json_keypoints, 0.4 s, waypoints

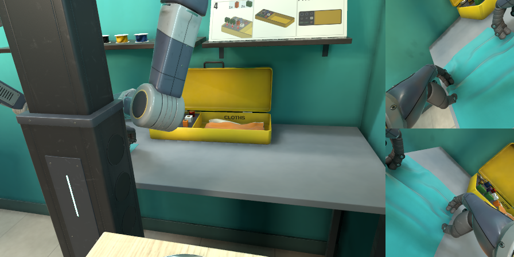R 240 143 18, 1 1 -100, 99 11 1, 36, tips 15 22 125, 24 73 125, 7 73 125, -10 40 66, -21 40 59. L 235 351 18, 1 0 -100, -100 9 -1, 27, tips 15 -26 124, 23 -67 125, 6 -67 125, -10 -40 66, -21 -39 59. Base. Camera -551 -370 480, 88 27 -39, 26 -96 -6
{"right": {"points": [238.7, 141.6, 138.1, 212.3, 139.5, 17.8, 267.5, 145.9, 18.5], "thumb": [15.0, 22.3, 124.5], "index": [23.6, 72.9, 125.2], "middle": [6.6, 72.8, 125.1], "ring": [-10.2, 40.0, 65.8], "little": [-21.4, 39.7, 59.4]}, "left": {"points": [234.2, 351.4, 137.5, 212.2, 353.4, 17.3, 258.6, 349.0, 17.7], "thumb": [15.5, -25.8, 123.9], "index": [23.5, -67.3, 125.3], "middle": [5.9, -67.5, 124.9], "ring": [-9.9, -39.9, 66.0], "little": [-21.4, -38.9, 59.4]}, "base": [0.0, 0.0, 0.000]}

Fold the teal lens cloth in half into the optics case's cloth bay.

{"right": {"points": [239.5, 143.1, 136.4, 211.7, 139.7, 16.2, 269.3, 146.4, 16.7], "thumb": [14.6, 20.5, 124.7], "index": [23.6, 73.2, 125.1], "middle": [6.6, 73.3, 125.5], "ring": [-9.9, 40.4, 65.7], "little": [-20.9, 38.8, 59.7]}, "left": {"points": [235.4, 351.8, 137.1, 213.3, 353.1, 17.1, 257.6, 348.9, 17.1], "thumb": [15.4, -27.8, 123.9], "index": [23.5, -66.3, 125.3], "middle": [5.9, -66.5, 124.9], "ring": [-9.9, -39.8, 66.0], "little": [-20.6, -38.8, 58.8]}, "base": [0.0, 0.1, 0.000]}
